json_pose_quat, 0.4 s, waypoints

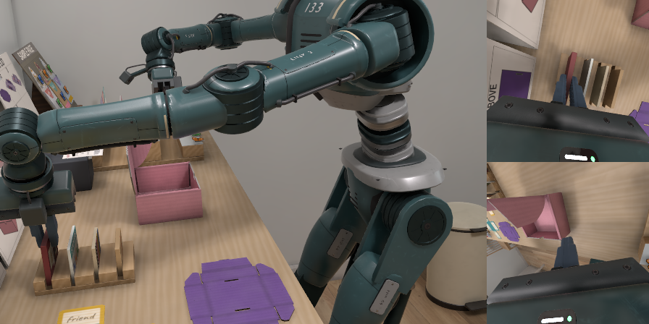R 417 -155 132, -1 50 -86, 4 -86 -50, 0. L 629 293 73, 1 -42 -91, -100 -2 0, 8. Base. Camera 441 1186 451, -14 -94 -30, -99 16 -5
{"right": {"position": [0.417, -0.155, 0.132], "rotation": [0.261, -0.965, -0.021, 0.002], "gripper": 0.000}, "left": {"position": [0.629, 0.293, 0.073], "rotation": [0.149, 0.698, -0.683, 0.153], "gripper": 0.008}, "base": [0.000, 0.000, 0.000]}

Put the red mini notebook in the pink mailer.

{"right": {"rotation": [0.261, -0.965, -0.020, 0.001]}, "left": {"position": [0.616, 0.289, 0.138], "rotation": [0.152, 0.710, -0.670, 0.156], "gripper": 0.007}}
